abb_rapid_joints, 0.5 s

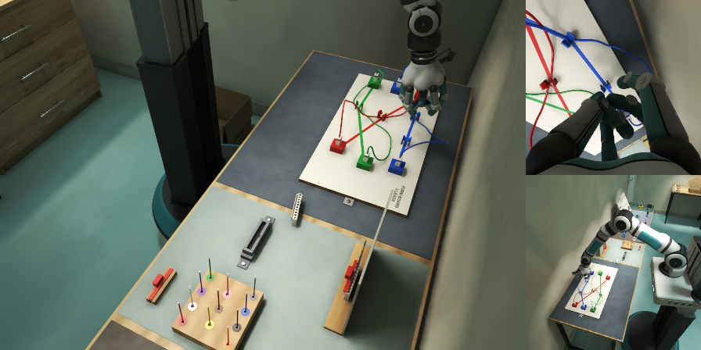R joints 11 57 91 -7 18 89, 674 -130 894, 23 -8 -97, -9 -99 6, 19, tips 0 29 98, 21 -7 147, 6 -10 116, -5 -11 115, -21 -7 147. Torso joints 839. Base. Camera 511 -1080 1582, -19 65 -73, 96 28 -1
MoveAbsJ [11.2,57.5,90.7,-6.7,17.7,89.4], vmax, fine, tool0;
g_MoveTo 18.7;
Set_thumb [0.0,28.7,98.3];
Set_index [21.5,-6.9,146.8];
Set_middle [6.0,-9.8,115.9];
Set_ring [-4.9,-10.8,115.0];
Set_little [-21.1,-6.7,146.8];
Set_torso [838.6];
Set_base [0.0,0.0,0.0];

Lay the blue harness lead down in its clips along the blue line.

MoveAbsJ [8.4,62.4,84.7,-53.0,13.4,123.3], vmax, fine, tool0;
g_MoveTo 23.8;
Set_thumb [0.0,28.3,100.4];
Set_index [20.8,-6.6,146.5];
Set_middle [-8.5,-12.1,100.8];
Set_ring [9.3,-13.7,100.3];
Set_little [-20.9,-6.7,146.9];
Set_base [-0.2,-0.1,0.0];
